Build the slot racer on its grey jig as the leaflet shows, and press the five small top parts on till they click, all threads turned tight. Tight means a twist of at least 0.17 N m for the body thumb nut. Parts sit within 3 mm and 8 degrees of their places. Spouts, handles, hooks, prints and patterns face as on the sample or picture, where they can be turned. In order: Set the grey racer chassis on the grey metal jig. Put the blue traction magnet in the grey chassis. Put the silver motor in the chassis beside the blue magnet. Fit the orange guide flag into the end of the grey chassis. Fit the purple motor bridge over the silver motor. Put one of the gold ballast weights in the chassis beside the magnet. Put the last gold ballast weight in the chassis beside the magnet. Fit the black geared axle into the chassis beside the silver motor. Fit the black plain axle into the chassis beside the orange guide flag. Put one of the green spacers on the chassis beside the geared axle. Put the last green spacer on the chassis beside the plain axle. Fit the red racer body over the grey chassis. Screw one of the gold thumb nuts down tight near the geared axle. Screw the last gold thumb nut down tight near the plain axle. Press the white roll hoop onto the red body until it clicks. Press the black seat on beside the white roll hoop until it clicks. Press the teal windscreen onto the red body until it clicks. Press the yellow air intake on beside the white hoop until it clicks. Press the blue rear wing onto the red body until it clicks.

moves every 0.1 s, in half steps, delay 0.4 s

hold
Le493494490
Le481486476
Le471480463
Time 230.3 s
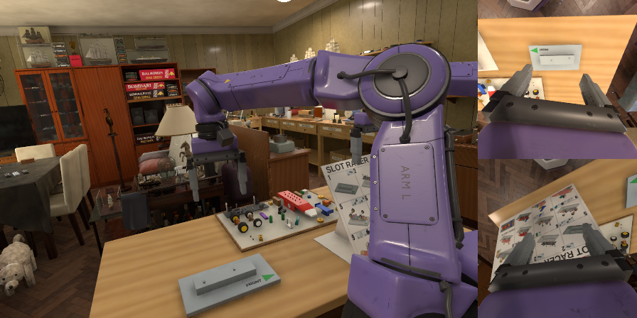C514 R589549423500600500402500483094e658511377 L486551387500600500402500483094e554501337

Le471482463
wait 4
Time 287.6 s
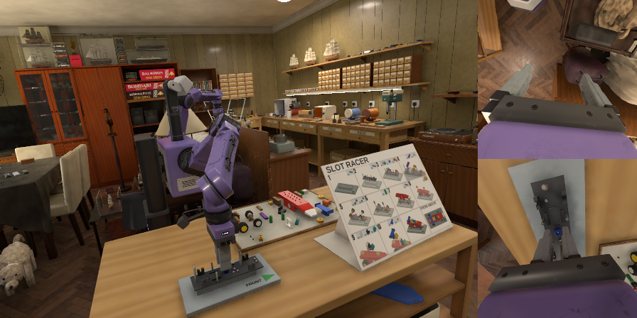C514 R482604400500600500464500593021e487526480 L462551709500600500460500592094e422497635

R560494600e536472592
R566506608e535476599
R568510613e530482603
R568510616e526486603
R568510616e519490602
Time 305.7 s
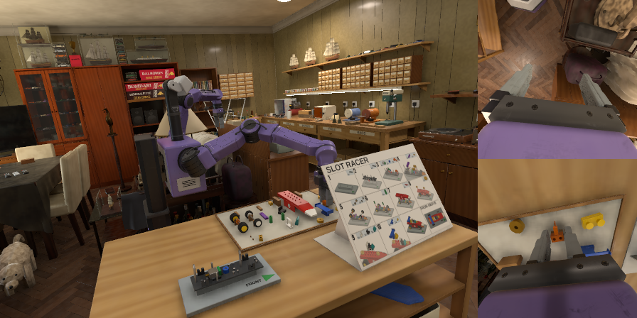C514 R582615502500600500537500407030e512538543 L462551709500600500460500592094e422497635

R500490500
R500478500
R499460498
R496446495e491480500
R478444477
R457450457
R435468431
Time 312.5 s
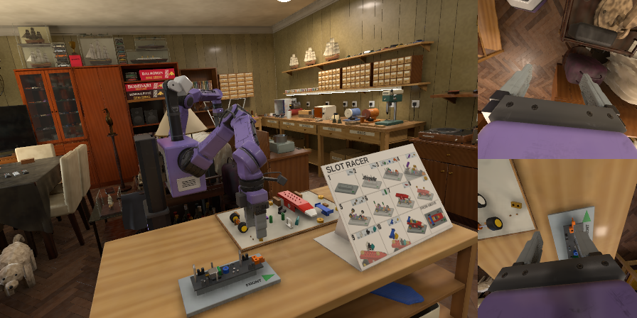C514 R505594423501600499537499407061e498519502 L462551709500600500460500592094e422497635

R516520628
R516520628
R516522628
R515520622500502500500e465508606
R513518614e463512598
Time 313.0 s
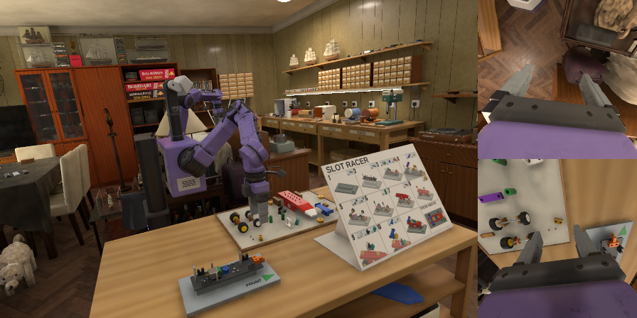C514 R509599451501600500536499407061e500517528 L462551709500600500460500592094e422497635

R511516597e465514579
R508516576e470510557
R507520552e480510536
R505524533e492508520
R502522519e499506507
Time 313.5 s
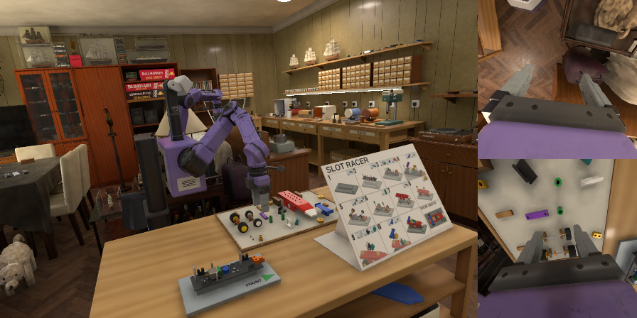C514 R513603478501600499536499407061e493518553 L462551709500600500460500592094e422497635

Re501502502
hold
hold
R503512501
R507526501
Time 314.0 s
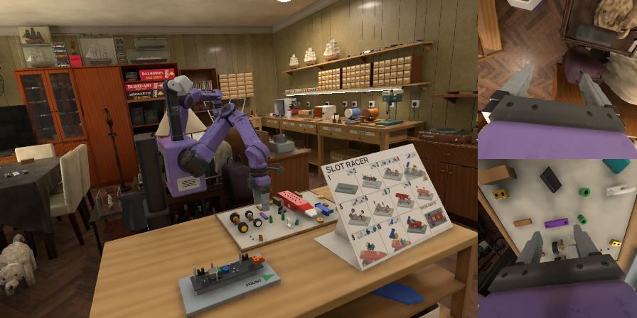C514 R514607488500600499536499407061e489520562 L462551709500600500460500592094e422497635

R507540501
R507546501
R504540500e521516492
R503530501e517514494
Re508508498
R498506501
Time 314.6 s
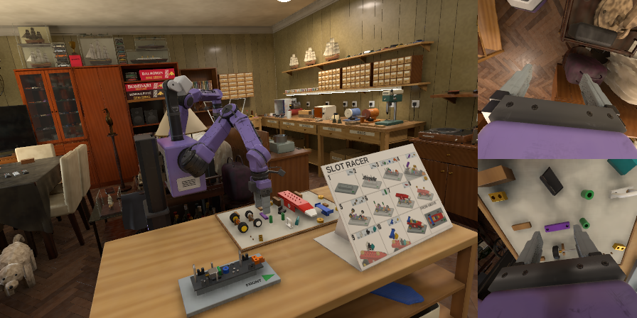C514 R515611488500600500536500407061e491521561 L462551709500600500460500592094e422497635

hold
R500500500502500499488
hold
hold
hold
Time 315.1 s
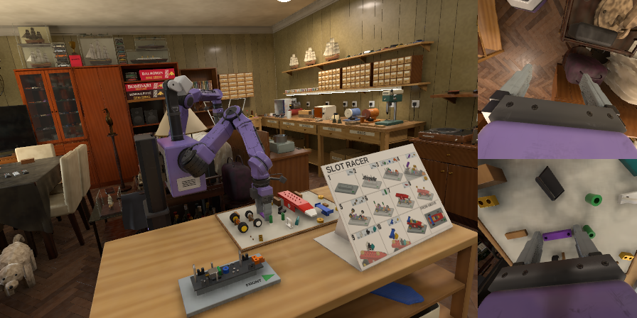C514 R515617489500600500536500407061e494523560 L462551709500600500460500592094e422497635

R500498500500500500494
R500488500
R500476500
R499458498
R497444493e478486509
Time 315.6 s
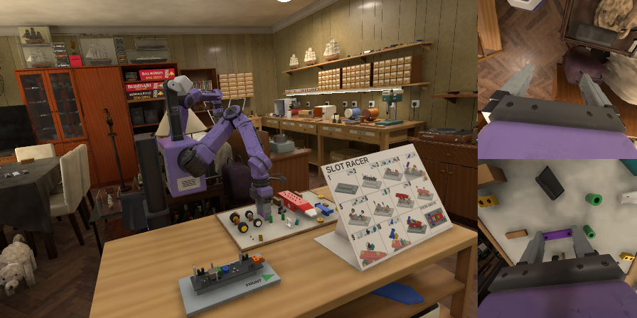C514 R515617489501600500536500407053e494523559 L462551709500600500460500592094e422497635

R484442468e490484489
R471450436e510484462
R458468405
R453482385
R447490377
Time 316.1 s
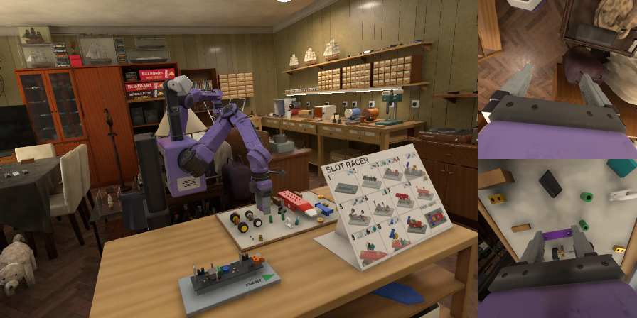C514 R515609488501600500536500407053e491520560 L462551709500600500460500592094e422497635

R444490376e534494392
R444490376e529500390
R444490376
R446492375498498501500
R446492375
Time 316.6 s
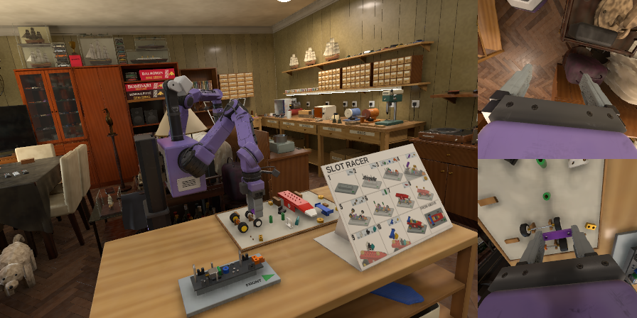C514 R505603465501600501536501407053e496516544 L462551709500600500460500592094e421497635

R446490375
R446490375e487518386
R446490375e482524389
R449490376
R450492380
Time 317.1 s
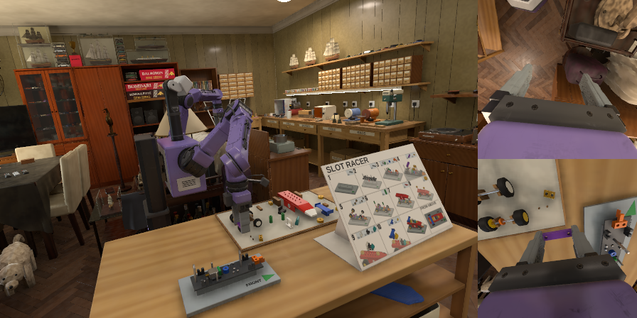C514 R493601438500600501536501407053e499516518 L462551709500600500460500592094e422497635

R453492389
R461496410
R471500432497498499500
R482508453
R490516471
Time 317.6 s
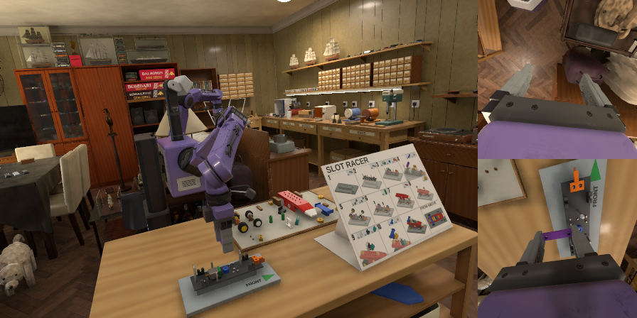C514 R481599410500600502536501407053e493521492 L462551709500600500460500592094e422497635

R495514485
R499508494
hold
hold
hold
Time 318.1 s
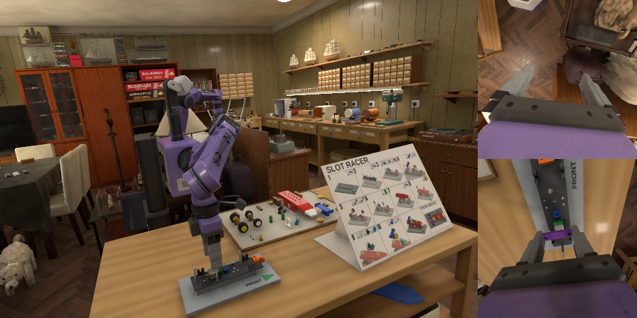C514 R475600398501600501537500407053e486526479 L462551709500600500460500592094e422497635

hold
R500506500
R500512500
R500516500
R500516500
R500518500
R500518500
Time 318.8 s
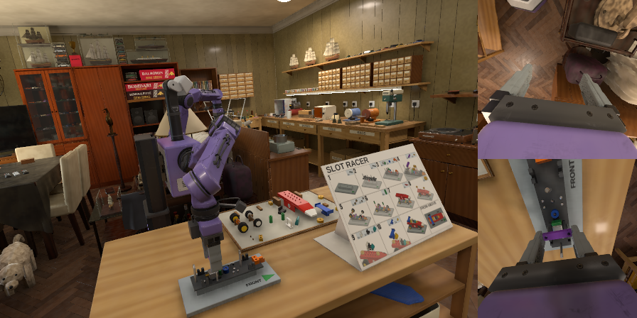C514 R475601397501600500537500407053e486527478 L462551709500600500460500592094e422497635

R500520500
R500520500
R500512500
R500500500
Re505506502
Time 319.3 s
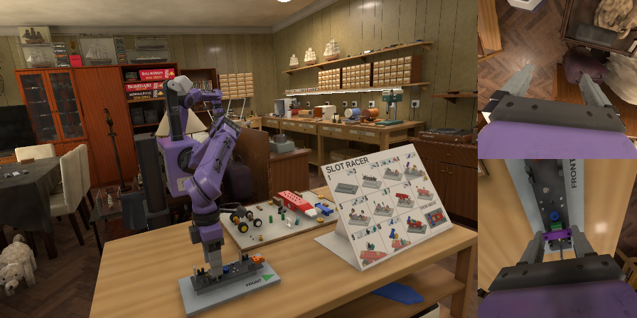C514 R475605397501600500537500407053e487528478 L462551709500600500460500592094e422497635

hold
hold
hold
hold
R500500500500500500512
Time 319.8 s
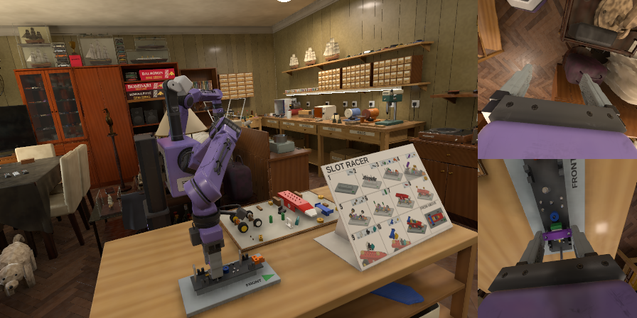C514 R475606397501600500537500407053e487528477 L462551709500600500460500592094e422497635

hold
hold
hold
R500492500
R500480500
R500462500
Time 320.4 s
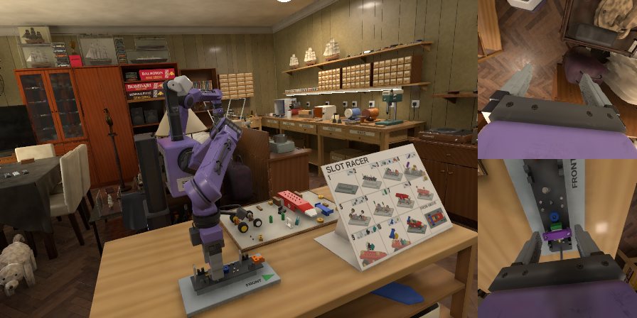C514 R475606397501600500537500407065e487529477 L462551709500600500460500592094e421497635

R500448500
R503442507500500500470
R509446522500496500500
R514462533500486500500
R515480535500472500500
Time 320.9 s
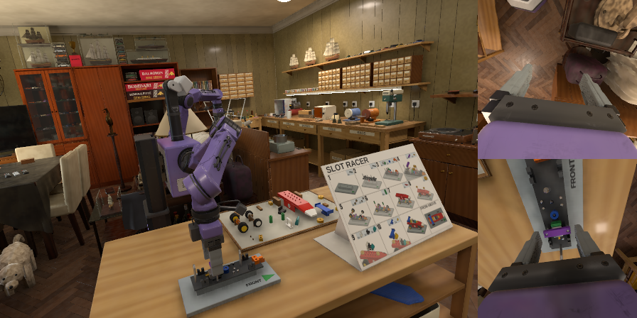C514 R475601397501600500537500407065e487528478 L462551709500600500460500592094e421497635

R517496539501462502500
R518504547501456502500
R523506556500454500500e524482550
R525506561500454500500
R526504563500454500500
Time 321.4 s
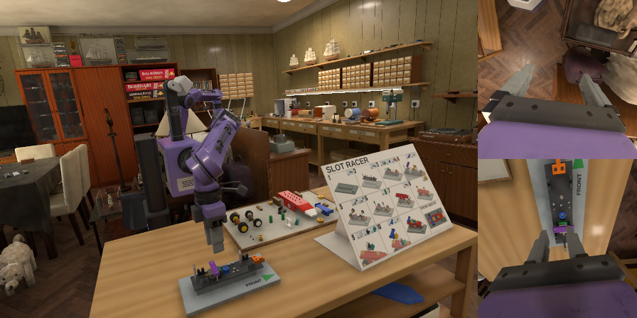C514 R478592403501600500547500412035e487522484 L462551709500600500460500592094e422497635

R526504563500454500500
R525504561502454499500
R525506561503456501500
R525506561501456502500
R526506563500456500500
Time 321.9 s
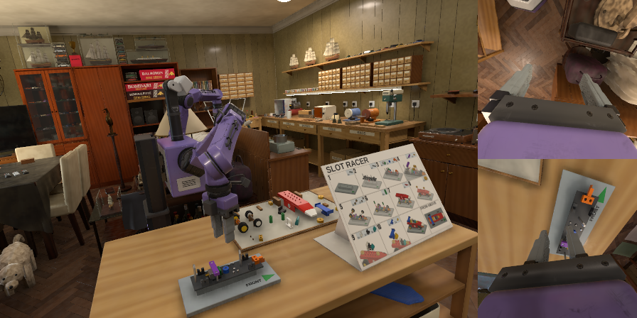C514 R483594415500600500575500434035e492518495 L462551709500600500460500592094e422497635

R525506561500454500500e505486556
R525506561502454499500e502488555
R525504561502454499500
R525504561502454499500
R525504561500454500500
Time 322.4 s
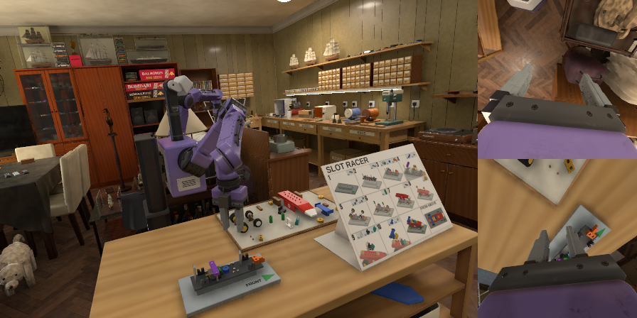C514 R489595429500600500593500464035e494513507 L462551709500600500460500592094e422497635

R523506562501456502500
R526506563501456502500
R526506563502454499500e491492551
R525506561502454499500e489492550
R525506561500454500500
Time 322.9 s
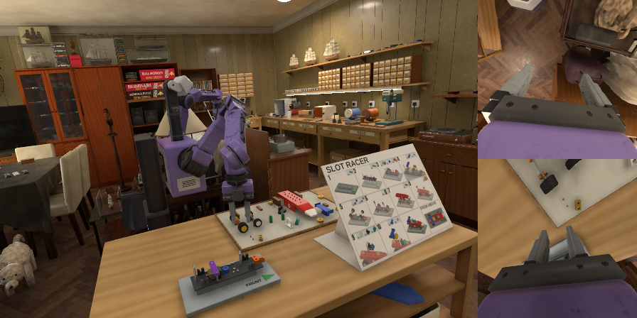C514 R495596443500600500600500500035e493510520 L462551709500600500460500592094e422497635

R525506561500456500500
R525504561500454500500
R525504561502456499500
R525504561502454499500
R525506561502454499500e481498543
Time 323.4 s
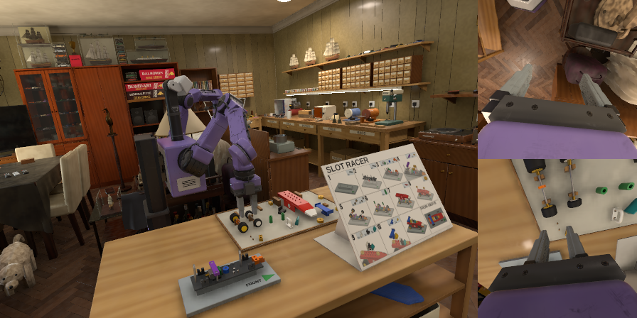C514 R501598457500600500594500535035e491508532 L462551709500600500460500592094e422497635

R525506561500454500500e481500543
R525506561501456502500e480502541
R525504561500456500500e475498536
R525506561500454500500e475498535
R525506561500454500500e474498533
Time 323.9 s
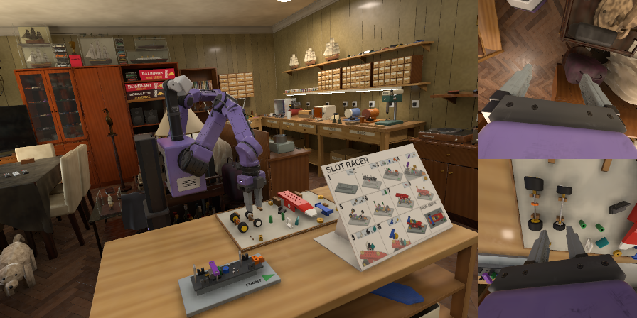C514 R507599471500600500575500566035e485507542 L462551709500600500460500592094e422497635

R525506561502454499500e475500530
R525504561502454499500
R525506561502454499500e469494519
R525506561500456500500e465488506
R525506561500456500500e462482496
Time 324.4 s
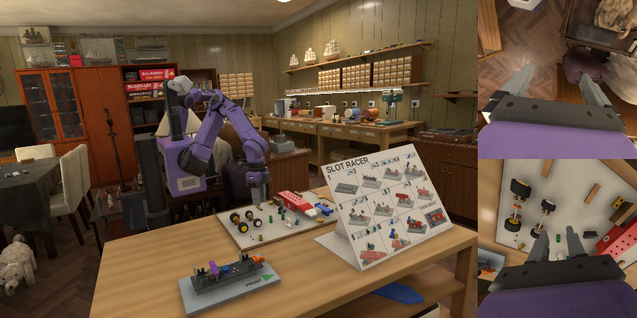C514 R512600485500600499547501588035e480507551 L462551709500600500460500592094e422497635

R525504561500454500500e463480489
R525504561502454499500e470484492
R525504561502454499500e474486488
R524504555501454502500e479486484
R520504546500454500500
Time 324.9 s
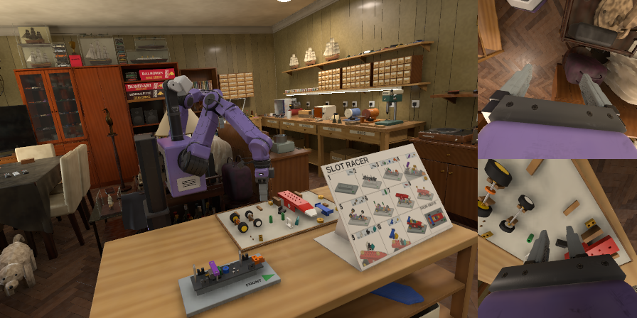C514 R518602498500600499514501599035e473505555 L462551709500600500460500592094e422497635

R516504537500460500500
R514506533502472499500
R513512531502484499500
R510520526
R505520515
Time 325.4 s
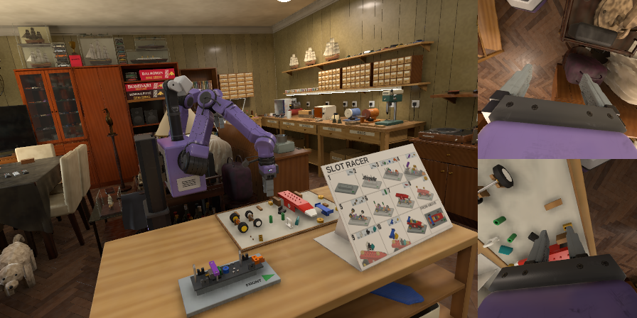C514 R524603511499600499477501597035e467502553 L462551709500600500460500592094e422497635

R503512507500500500500
R501504502
hold
hold
R497508499
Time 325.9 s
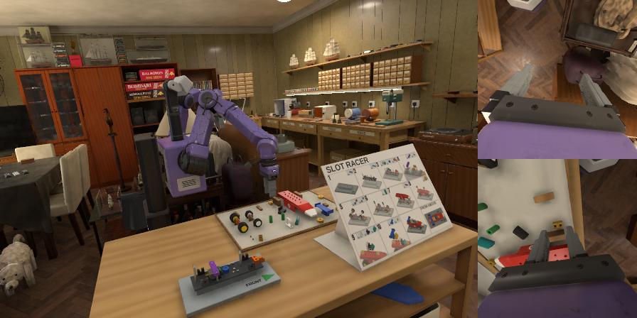C514 R526606516500600500468500595035e468502553 L462551709500600500460500592094e422497635

R492516497
R488530497
R485538496
R489542496
R495536498e525508497
R497528499
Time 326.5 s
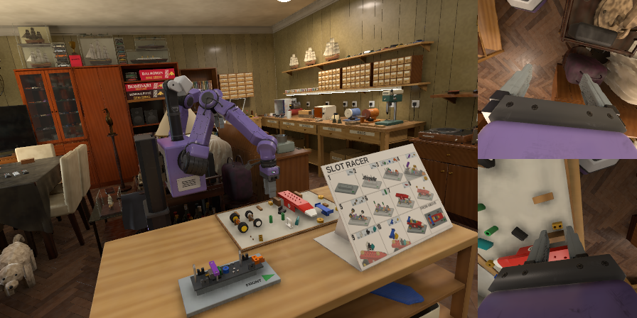C514 R526607516500600500468500595035e469502552 L462551709500600500460500592094e422497635

R500520500
R500512500
hold
hold
R500500500500500500483
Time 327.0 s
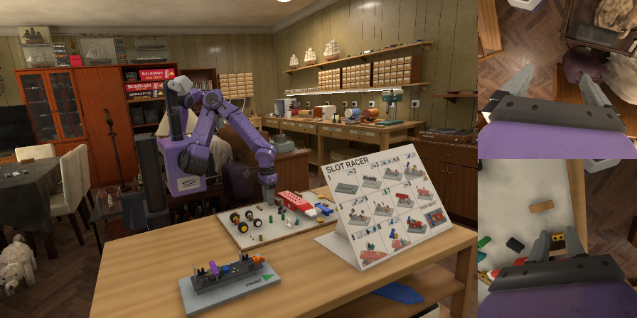C514 R524616516500600500468500595035e473503551 L462551709500600500460500592094e422497635

hold
hold
hold
R500496500
R500488500500500500495
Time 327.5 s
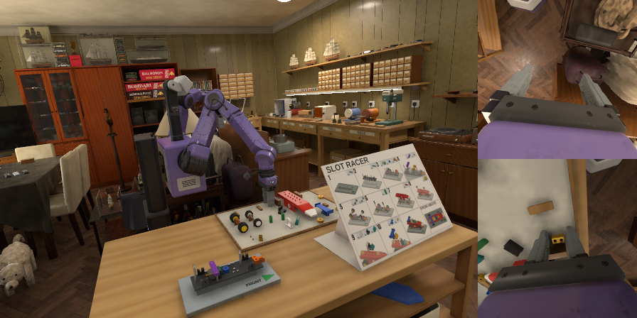C514 R523617516500600500468500595024e474504551 L462551709500600500460500592094e422497635

R500476500
R500462500
R498448496
R490446476
R483452455500502500500
R481470447500516500500e493494490
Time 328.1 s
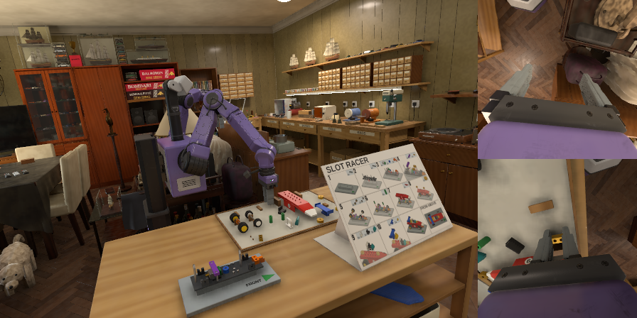C514 R524615516500600500468500595022e473503551 L462551709500600500460500592094e422497635

R482486449501530502500e505500496
R478496437500538500500e517502489
R472498420498540501500
R466498403498540501500
R462498394498542501500
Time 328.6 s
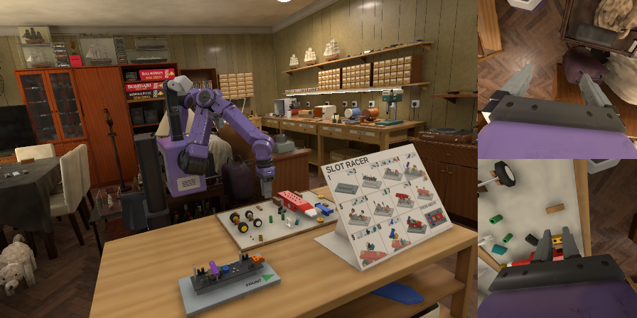C514 R521605509500600500473500596022e467501550 L462551709500600500460500592094e422497635

R462498390500544500500
R460498390498544501500
R462496390498544501500
R462496390498544501500e535508443
R462496390498544501500e535512439
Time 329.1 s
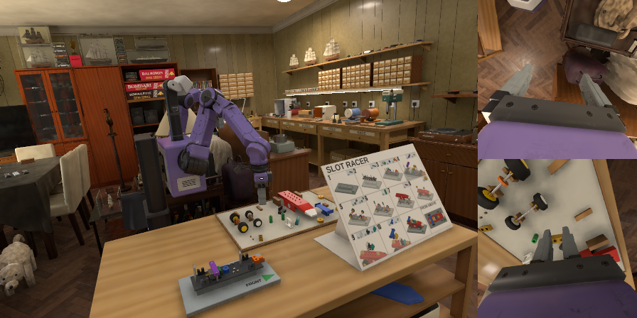C514 R514604489500600501504499600022e472500544 L462551709500600500460500592094e422497635

R459498389498544501500e533514435
R462498390498544501500e530514430
R462498390498544501500e526516425
R462498390497546499500e522520422
R461498388497546499500e517524421
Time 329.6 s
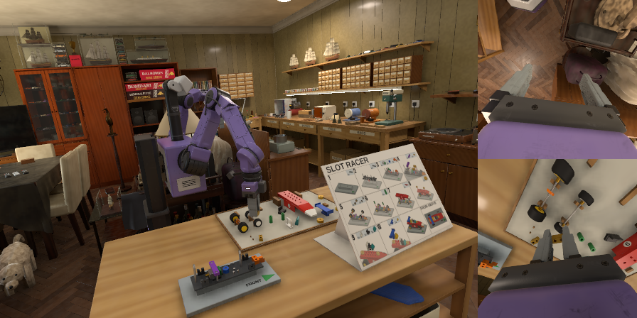C514 R505603465500600501538499593022e479501530 L462551709500600500460500592094e422497635

R461496388498544501500e514528420
R462496390498544501500e513532418
R462498390498544501500e524544422
R463498391497544499500e521548423
R467498405497542499500
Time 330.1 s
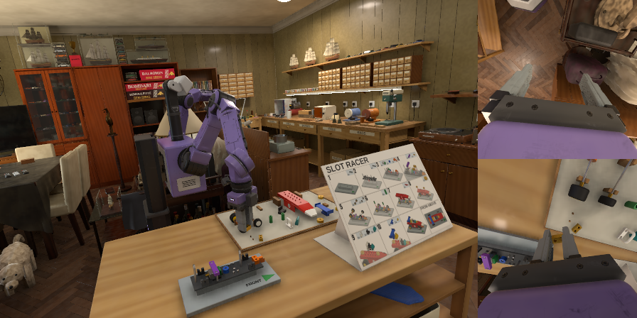C514 R496603440500600501568499574022e484505513 L462551709500600500460500592094e422497635

R474498424500538500500
R480500441500528500500
R484504454500518500500
R489512468e503520474
R494518478e509520482
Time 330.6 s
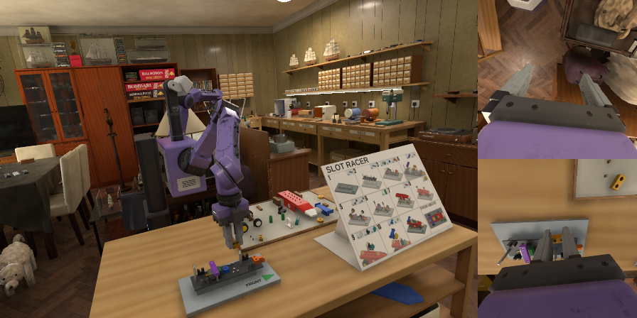C514 R488602417500600501588500547022e487514495 L462551709500600500460500592094e421497635

R497514488e509514491
hold
hold
hold
hold
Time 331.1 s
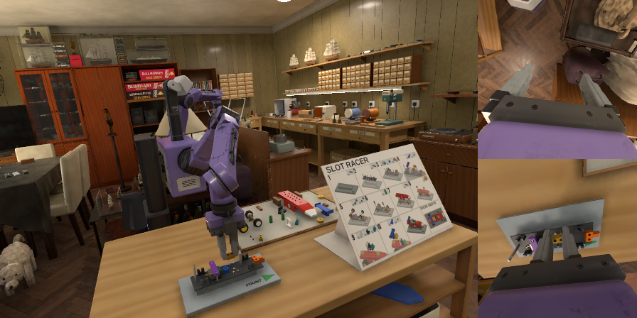C514 R485605408500600501593500537022e487519486 L462551709500600500460500592094e422497635

hold
R501508502
R502512504
R501516502
R501514502
R500514500
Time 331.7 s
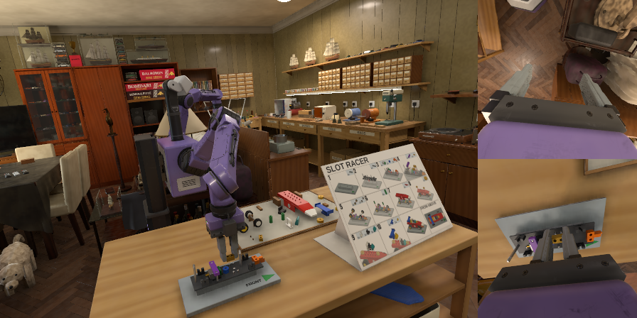C514 R485605408500600501593500537022e487520486 L462551709500600500460500592094e422497635

R500514500
R498514501
R498512501
R500504500
R500500500
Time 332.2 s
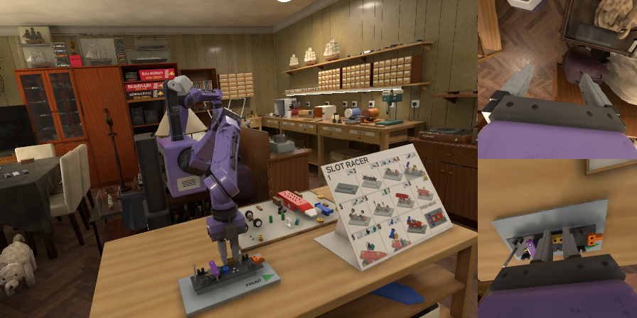C514 R485608408500600501593500537022e488521485 L462551709500600500460500592094e422497635

hold
hold
hold
R500500500500500500510
R500500500500500500507
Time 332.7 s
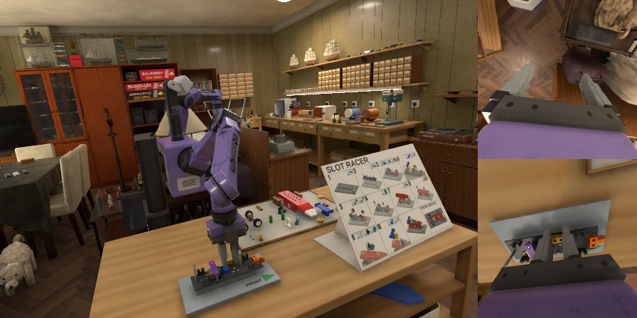C514 R485610408500600501593500537022e488521485 L462551709500600500460500592094e422497635

R500498500
R500486500
R500472500
R500456500
R499444503
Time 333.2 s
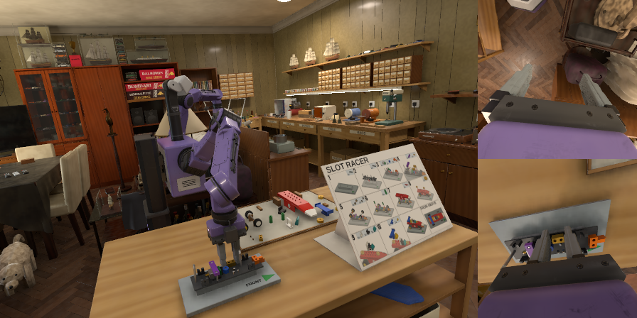C514 R485610408500600501593500537029e488521485 L462551709500600500460500592094e422497635

R500436500
R501434502
R506450513500494500500
R514468524500486500500e506484530
R515488526500472500500
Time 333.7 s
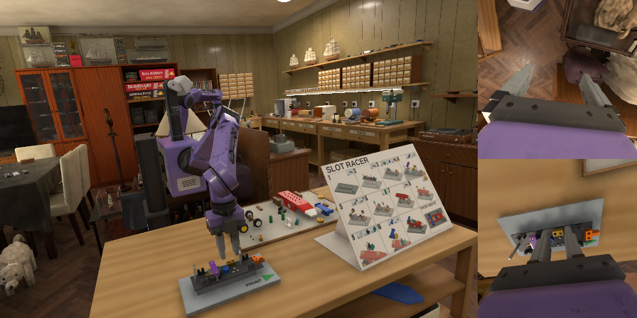C514 R485602408500600501593500537029e487519487 L462551709500600500460500592094e422497635

R512498521500462500500
R511504519500456500500
R514506524500456500500
R516506528500456500500
R519506531500454500500
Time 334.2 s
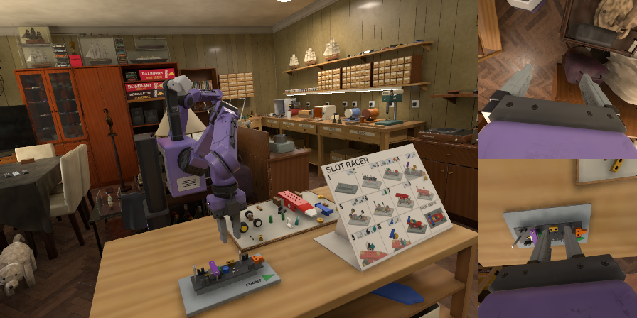C514 R487593412500600500588500547029e486515492 L462551709500600500460500592094e422497635

R520506532500454500500
R520508532500454500500e500490522
R518508532500456500500e508494525
R518508532500456500500e518502527
R519506531500456500500e515500526
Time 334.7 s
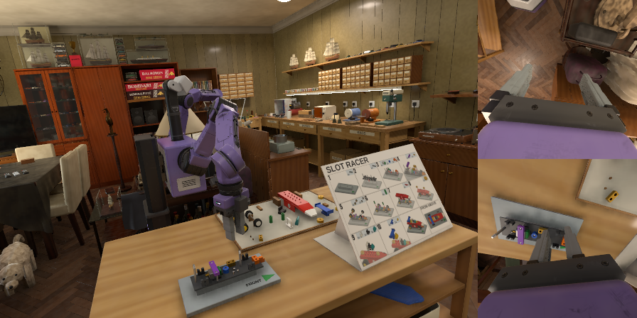C514 R491594417500600500566500575029e485512496 L462551709500600500460500592094e422497635

R518508533502456499500e507496523
R519506531502454499500
R518508532500454500500
R518506532500456500500
R520508532500456500500
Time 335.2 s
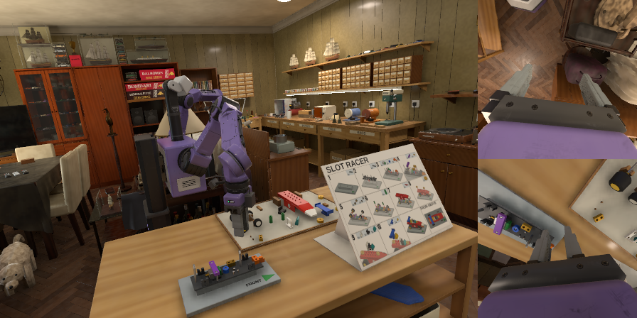C514 R495596425500600500536500593029e487510502 L462551709500600500460500592094e422497635

R519508531500456500500
R519508531500454500500
R518508532500454500500
R518506532500456500500e495492518
R518506533500456500500
